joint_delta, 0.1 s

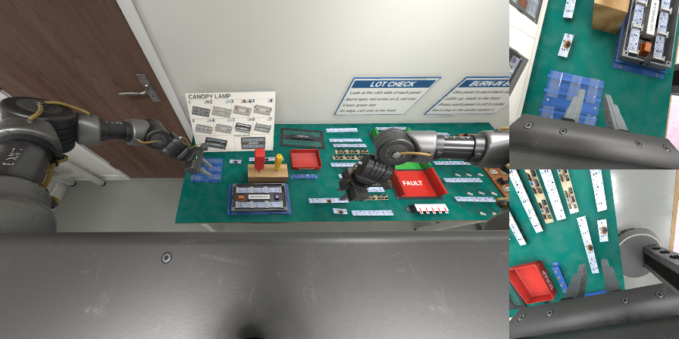R joints 76 56 -111 123 -66 -24 62, 355 -351 142, 0 0 -100, -100 -1 0, 27. L joints 77 36 -123 88 -29 6 -129, 498 214 86, 0 -42 -91, -100 0 0, 34. Torso joints 866. Base. Camera 115 0 783, 48 0 -88, 0 -100 0

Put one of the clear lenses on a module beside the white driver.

L490494499486506502493500 B500500500
